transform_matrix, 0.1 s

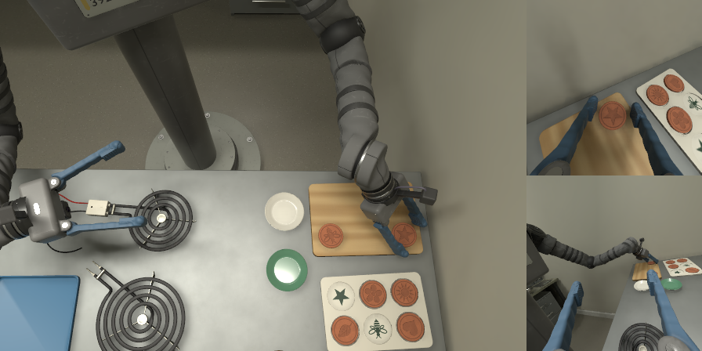R 406 -135 228, 7 100 -7, 99 -8 -13, 124. L 690 340 34, 62 32 -72, 46 -89 0, 65. Camera 683 -4 826, -30 14 -94, 43 90 0
right matrix: 0.132 0.989 0.071 0.406 0.059 -0.079 0.995 -0.135 0.990 -0.127 -0.069 0.228; gripper: 0.124
left matrix: 0.638 0.463 0.616 0.690 0.333 -0.887 0.321 0.340 0.695 0.000 -0.719 0.034; gripper: 0.065

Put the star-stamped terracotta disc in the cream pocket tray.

left matrix: 0.639 0.462 0.614 0.691 0.333 -0.887 0.321 0.340 0.693 -0.001 -0.721 0.033; gripper: 0.048
